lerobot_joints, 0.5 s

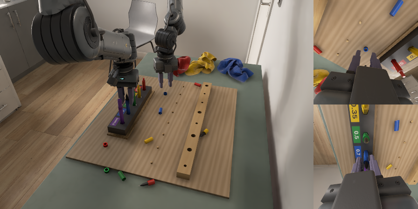R joints 15 31 -100 103 -26 -67 23, 61 -79 907, 0 1 -100, 99 17 0, 24. L joints 14 37 -86 95 -29 -55 51, 151 139 867, 1 0 -100, -87 -50 0, 31. Torso joints 726. Base. Camera 397 -755 1426, -25 77 -59, 95 30 -1
{"right_j1.pos": 15.2, "right_j2.pos": 31.3, "right_j3.pos": -99.7, "right_j4.pos": 102.7, "right_j5.pos": -26.0, "right_j6.pos": -67.0, "right_j7.pos": 23.0, "right_grip.pos": 26, "left_j1.pos": 13.9, "left_j2.pos": 36.5, "left_j3.pos": -86.1, "left_j4.pos": 94.5, "left_j5.pos": -28.7, "left_j6.pos": -55.4, "left_j7.pos": 51.0, "left_grip.pos": 33, "t1.pos": 725.7, "forward.pos": 0.0, "left.pos": 0.0, "turn_left.pos": 0.0}

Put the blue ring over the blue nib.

{"right_j1.pos": 26.0, "right_j2.pos": 26.2, "right_j3.pos": -111.0, "right_j4.pos": 101.7, "right_j5.pos": -37.4, "right_j6.pos": -63.6, "right_j7.pos": 4.4, "right_grip.pos": 0, "left_j1.pos": 13.8, "left_j2.pos": 36.5, "left_j3.pos": -86.0, "left_j4.pos": 94.6, "left_j5.pos": -28.8, "left_j6.pos": -55.4, "left_j7.pos": 51.0, "left_grip.pos": 33, "t1.pos": 725.5, "forward.pos": 0.0, "left.pos": 0.0, "turn_left.pos": 0.0}
